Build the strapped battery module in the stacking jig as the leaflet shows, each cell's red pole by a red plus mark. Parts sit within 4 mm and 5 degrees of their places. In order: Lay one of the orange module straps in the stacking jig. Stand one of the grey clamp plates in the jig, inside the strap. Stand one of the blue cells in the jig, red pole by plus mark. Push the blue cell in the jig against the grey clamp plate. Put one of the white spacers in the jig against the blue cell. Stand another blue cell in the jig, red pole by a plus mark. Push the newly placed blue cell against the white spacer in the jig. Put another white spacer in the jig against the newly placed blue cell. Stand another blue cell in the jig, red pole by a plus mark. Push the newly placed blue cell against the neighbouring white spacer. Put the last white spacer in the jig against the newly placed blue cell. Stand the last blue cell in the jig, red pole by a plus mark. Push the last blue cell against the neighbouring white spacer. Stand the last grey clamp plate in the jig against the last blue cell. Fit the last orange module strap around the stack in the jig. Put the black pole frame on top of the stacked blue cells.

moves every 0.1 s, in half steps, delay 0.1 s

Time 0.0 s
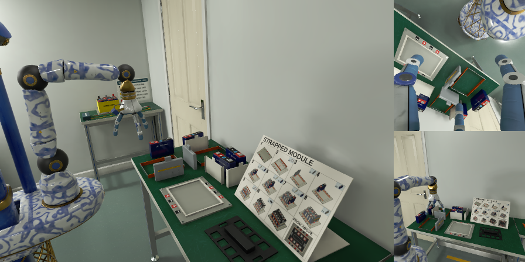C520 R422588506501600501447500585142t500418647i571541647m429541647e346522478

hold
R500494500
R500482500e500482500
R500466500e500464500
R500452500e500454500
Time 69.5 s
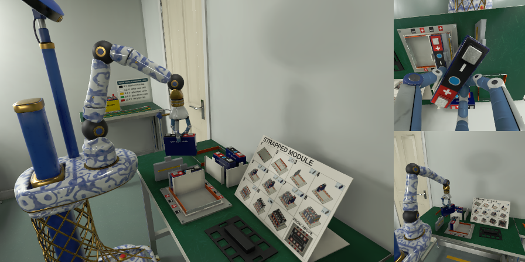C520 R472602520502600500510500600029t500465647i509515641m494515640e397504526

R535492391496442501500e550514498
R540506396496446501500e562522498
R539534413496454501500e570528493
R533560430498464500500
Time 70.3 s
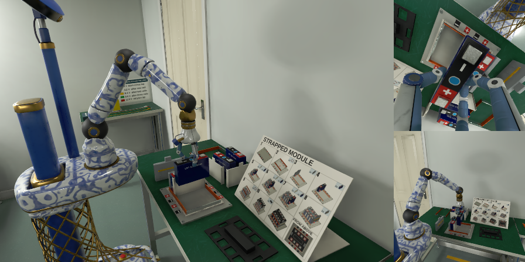C520 R483623490501600498456502590029t500465647i508515640m494515640e422515521

R500558502
R498536502
R496512501
R498498500
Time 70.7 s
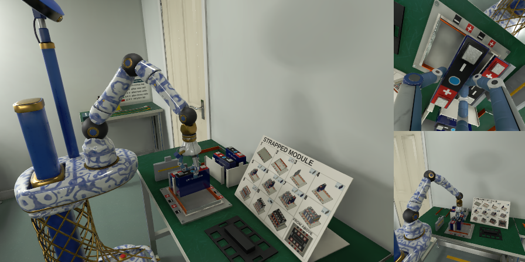C520 R483634490501600498456502590029t500465647i508515640m494515640e427519521

hold
hold
hold
hold
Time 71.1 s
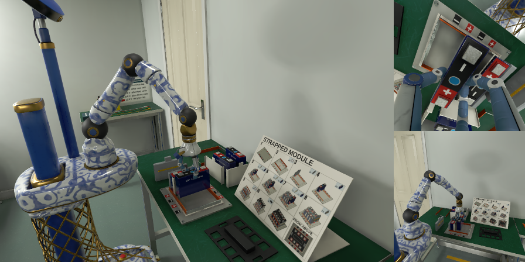C520 R483633490501600498456502590029t500465647i508515640m494515640e427519521

hold
hold
R498492500
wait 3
R501506504498502500500
R501520508496502501500i488481488m512480487
R501528506496502501500
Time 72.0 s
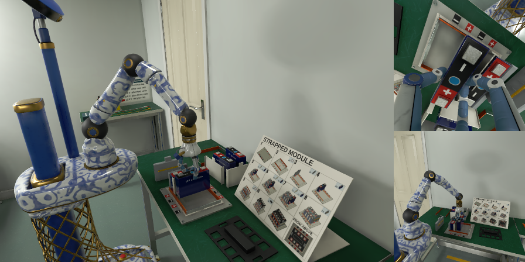C520 R483635490501600497457503590029t500465647i508515640m494515640e428519521

R498526502
R498518500e513512508
R498512500
R500504500
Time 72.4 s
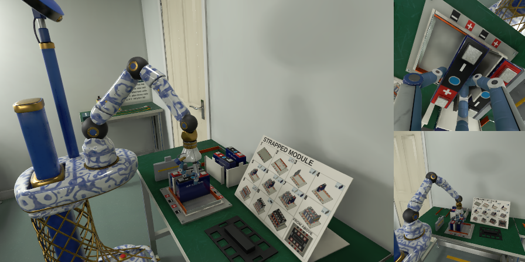C520 R484641491500600496458504591029t500465647i508515640m494515640e431522522

hold
hold
R500494500
hold
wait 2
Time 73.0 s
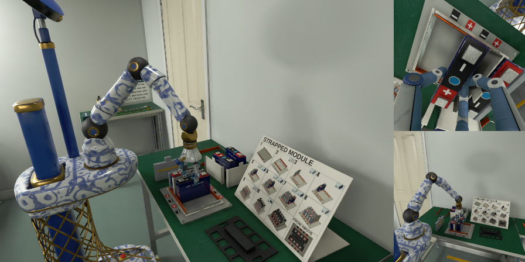C520 R484642491500600496458504591029t500465647i508515640m494515640e432523523

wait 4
R500500500t500524491i491487493m509486492
Rt500507498i497496498m503495498
Rt500499500i501500500m499500500
Rt500499500i501500500m499500500
Rt500498500i502500500m498500500
Rt500498500i502500500m498500500
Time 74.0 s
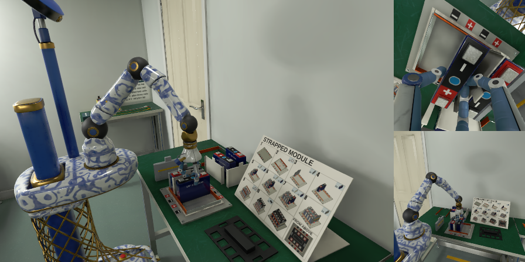C520 R484642491501600496458504590033t500463647i509516641m493516640e432523523

Rt500494499i511503502m489503502
Rt500494500i521505505m478508505
Rt500498500i525506505m471505506
R498500500t500502500i524504504m473505505
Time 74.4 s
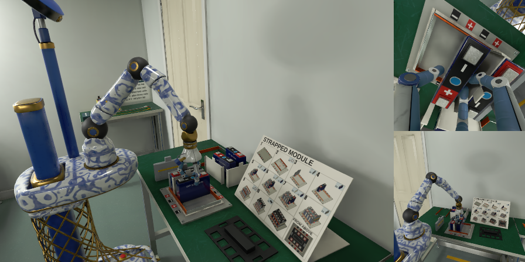C520 R484642491501600496458504591052t500457647i523520644m480520643e432523523

Rt500504500i519503502m479504502
Ri513502501m486502501
Ri507501500m492501500
Ri501500500m497500500
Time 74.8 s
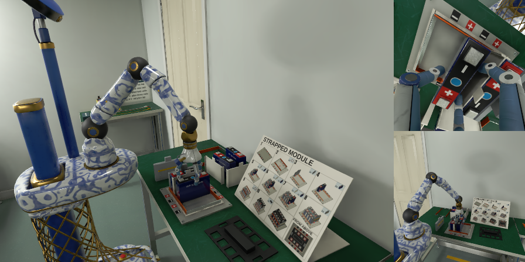C520 R484642490501600496458504591076t500461647i544521647m455521647e432523523

Ri498499500m501499500
Ri496499500m503498500
Ri494499500m505498500
Ri493499500m507498500
Ri493499500m508498500
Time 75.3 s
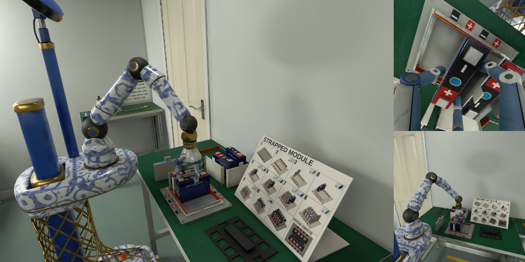C520 R484642491501600496458504590072t500461647i541520647m457519647e432523523

R500498500t500495500i497503500m503501500
R500488500t500489500i504507500m497506500
R500476498t500485500i512511499m490510499
R500466498502500500500t500483500i516511499m486511499
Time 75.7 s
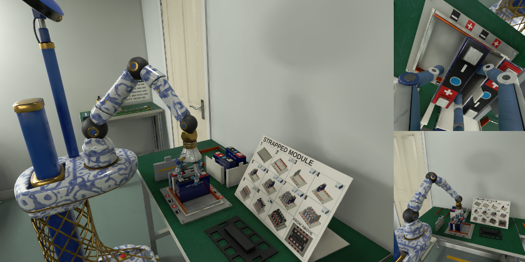C520 R483640491500600496457504590077t500453647i540523647m459522647e431522523

R502462498507500503500t500483500i517509500m485509500
R502474498518500509500t500484500i518510499m486508500
R502492498529500514500t500489500i511506500
R503504493537500516500i504502500
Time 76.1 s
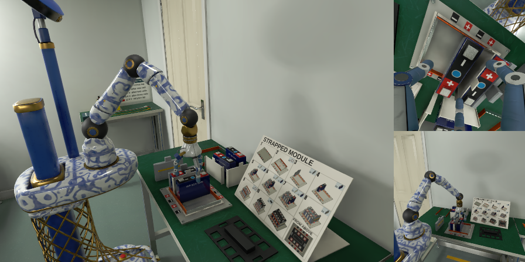C520 R483634491497600504457495590121t500432647i561535647m441534647e431521518

R505506491542500520500
R504506489544500519500
R506508487544500519500i499499500
R506510485542500520500e546570434
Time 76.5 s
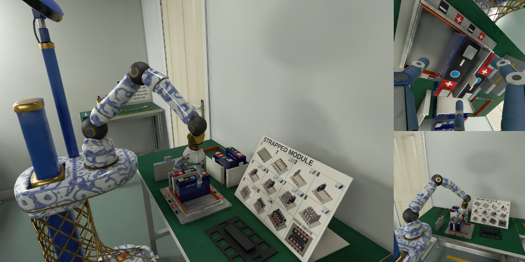C520 R484635490485595529459468585127t500429647i562536647m439536647e437528508

R508514485542502520500e544580434
R508516485542502520500e537588429
R507516483544500519500e530600424
R509518482544500519500e521610418
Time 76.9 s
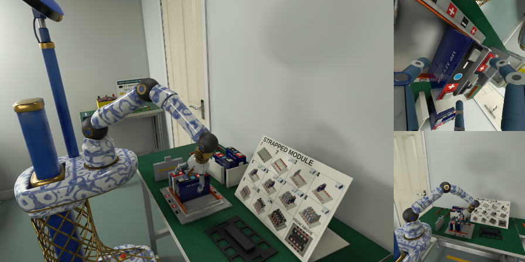C520 R485637488473579555466439571126t500429647i561535647m439536647e446544493

R509520482541502518500e508614414
R504518487535502515500e498600427
R498514498526500512500e492574451
R492508513515500508500e492530473
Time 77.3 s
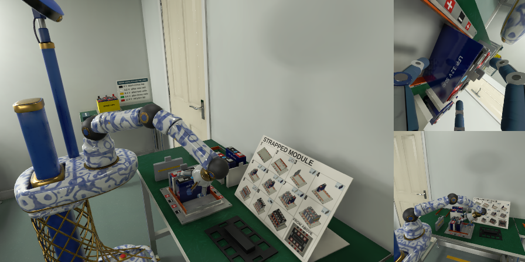C520 R486640485464556575475417550126t500429647i561535647m439536647e449566477

R488504524e490488487
R486500529e487468494
R485500531
R487500531
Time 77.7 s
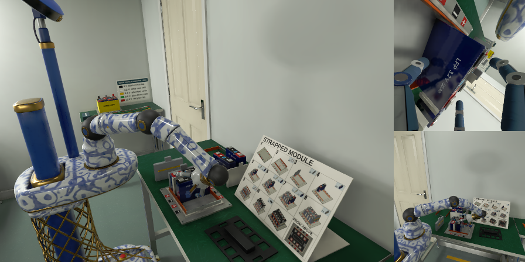C520 R484641490462549578478413545126t500428647i561535647m439536647e446566473

R485498533500500500500t500502500
R483500533t500503500
R484500529
R489500522t500505501
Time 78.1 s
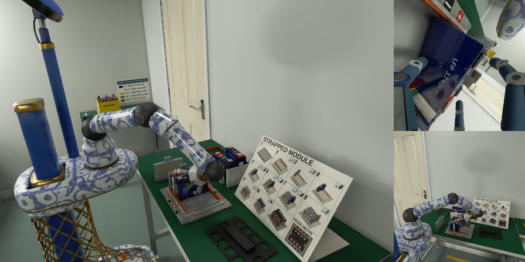C520 R481641495463550578478414545128t500426646i561535647m439536647e446561475

Rt500506502
Rt500508503
Rt500510503
Rt500508503i499499500m501499500
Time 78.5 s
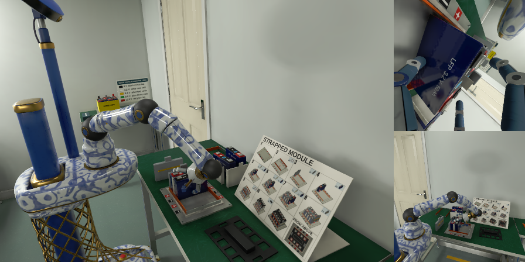C520 R480641496463552577478414547129t500424645i561535647m439536647e445558476

R502500498t500505502i494497500m506496500
R508498487t500504501i490494500m510494500
R508478485t500503501i490494500m510494500
R506450487i490494500m510494500
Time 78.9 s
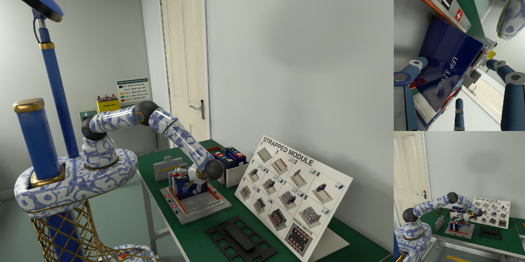C520 R482639495462550578478414545113t500427647i553530647m447530647e445560475

R503418493i490494500m510494500
R502400502498502502500i490494500m510494500
R506414511489506506500i490494500m510494500
R513446520479512509500i490494500m510494500
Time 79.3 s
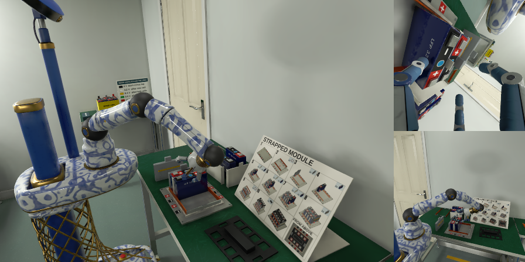C520 R482623494463551578479414547098t500427647i542524647m458524647e442552476

R524476533466520516500i489494500m510494500
R531490544455528520500i489494500m511494500
R537496555445538521500i489494500m511494500
R540496560439546522500i490494500m511494500
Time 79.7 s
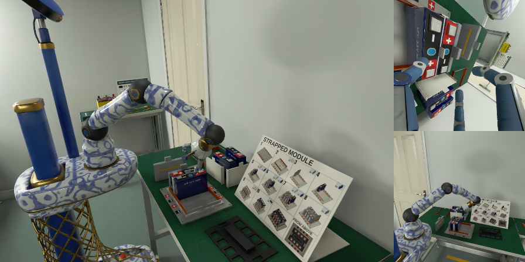C520 R489619503469570565503433574076t500427647i528516647m472516647e441538489

R543496564436554518500t500518500i493496498m507496498
R545496564437558514500t500511500i499499500m501499500
R543496564439562510500t500512499i498499500m502499500e482462604
R543498564442564505500t500510500
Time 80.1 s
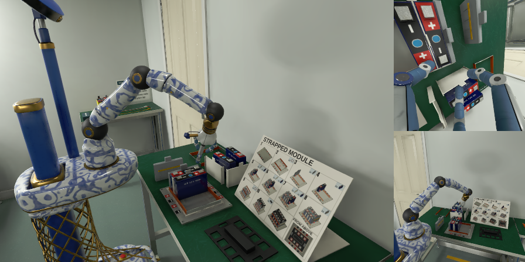C520 R498619515481590539543472586059t500441647i523513646m477513646e438529510

R543502566445564499500t500514500
R542506562450564494500t500513500
R537526553458558491500t500512499
R529550544466548489500t500512500
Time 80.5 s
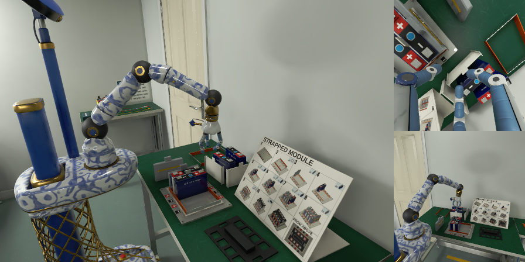C520 R507621527495599511577497563045t500457647i521512646m479512646e436527529

R519550529478532491500t500512500
R511532518487520494500t500512500
R505514507493510497500i497498499m503498499
Rt500512496i483490492m517490492
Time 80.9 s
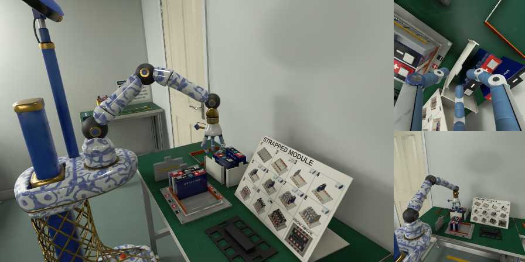C520 R510628532500600500587500549035t500471647i521512646m480512646e437531537

Rt500503500i501500500m499500500
Rt500505499i497498499m503498499
Rt500499502i509505504m491505504
hold
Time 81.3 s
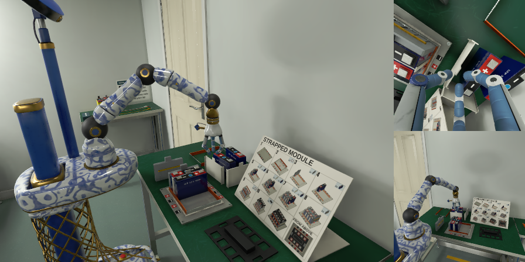C520 R510629532500600499587500549024t500477646i516509645m484509645e437531537

hold
R500502498
Rm499501500
hold
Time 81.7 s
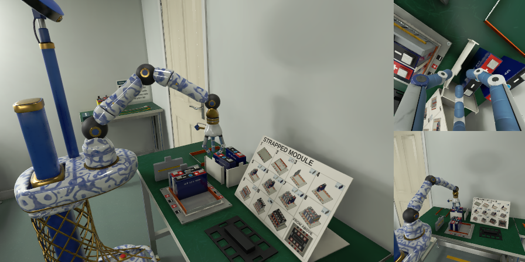C520 R510629531500600500587500549032t500476647i521512647m479512647e437531537

hold
R500516500500502500500
R502534500
R502542500
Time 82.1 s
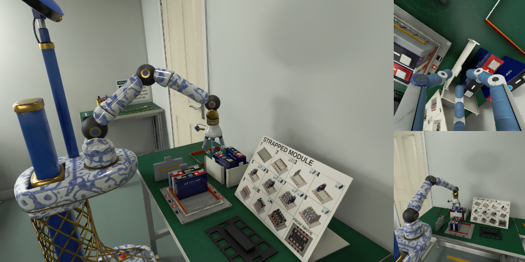C520 R510631531500600499587500549032t500476647i521512647m479512647e437532537

R502536500
R500520500
R500506500
hold
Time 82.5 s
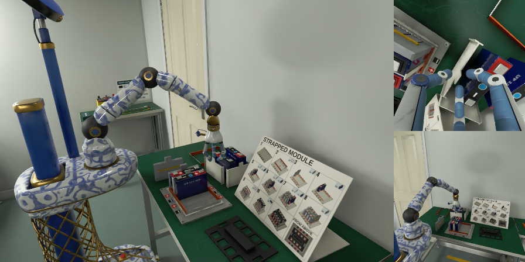C520 R511637531500600500587500549032t500476647i521512647m479512647e440535537

Rt500503500i497499500m502499500
Rt500505500i495498500m504498500
Rt500505500i495497500
Rt500505500i495497500m504497500
Rt500505500i495497500m504497500
